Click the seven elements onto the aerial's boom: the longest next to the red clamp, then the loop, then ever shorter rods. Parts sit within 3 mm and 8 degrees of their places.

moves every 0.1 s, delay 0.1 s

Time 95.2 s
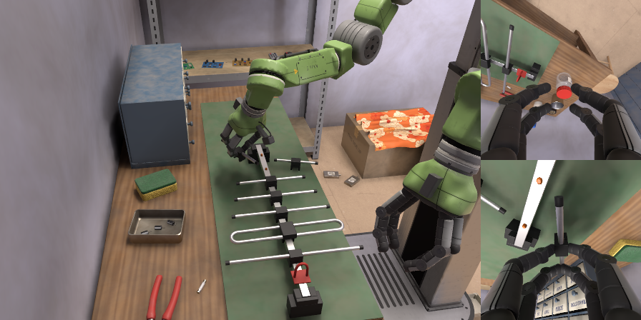C535 R496641472471590531427499432013t518487645i518515645m482504645r482495644e574585502 L560614356466591475559500419030t519523647i518477646m482478646r482522646e620587432

R519493485501467500500
R518497484501467500500
R518500485500468500500
R518500486500469500500
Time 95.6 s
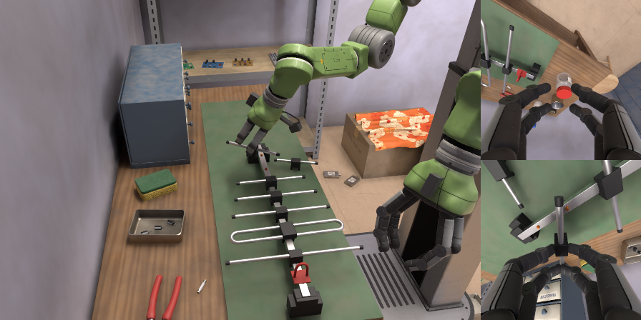C535 R503637465460590515465500406013t518487645i518515645m482504645r482495644e584590508 L560614356466591475559500419030t519523647i518477646m482478646r482522646e620587432

R517502488500472500500
R514503490500476500500
R510506493499483500500
R506507496499490500500
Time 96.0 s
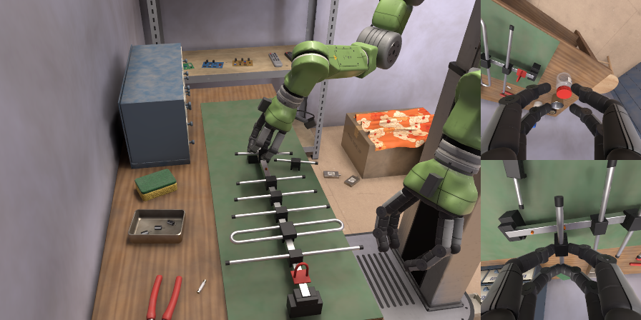C535 R509637459457590499505501400013t518487645i518515645m482504645r482495644e590592514 L560614356466591475559500419030t519523647i518477646m482478646r482522646e620587432

R503505499
R501502500t501535476i499449458
hold
R501499501500500500500
